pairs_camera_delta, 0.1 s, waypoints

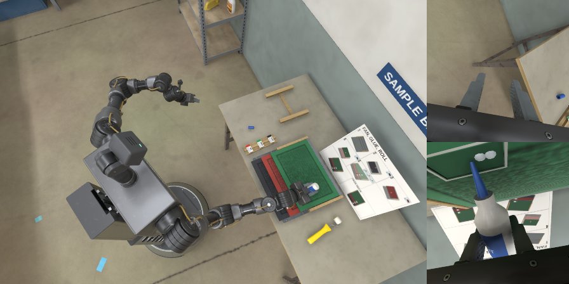R 525 244 1297, 86 -16 49, -38 -85 38, 36. L -115 -251 1498, 51 4 86, 85 12 -51, 40. Base. Camera 2161, -3 -38 -92

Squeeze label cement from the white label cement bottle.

R: position x=+6 y=+15 z=-7 rotation rx=-0.3 ry=+0.1 rz=-0.2 grip=-36 | L: position x=+0 y=+0 z=+0 rotation rx=-0.3 ry=+0.2 rz=-0.2 | base forward=+0 left=+0 turn_left=+0.0
